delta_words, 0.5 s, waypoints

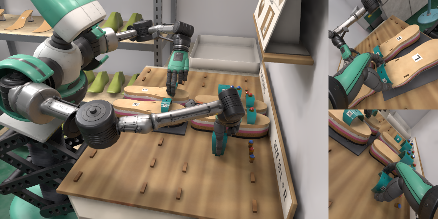R 175 539 711, 1 100 0, 21 0 98, 69, tips 15 4 124, 23 88 125, 6 89 125, -10 41 66, -22 40 59. L 35 481 979, -2 100 0, 19 0 98, 65, tips 15 -6 125, 23 -86 126, 6 -86 126, -10 -43 56, -22 -42 51. Base. Camera 581, 0 51 86, 100 0 0

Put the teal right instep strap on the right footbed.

R right 0 close 26t501522499i500487500m500488500r500500499l501500498 L down 7 tipright 1 close 15t501471496i499516499m500515497r500500500l501501501 B501499500
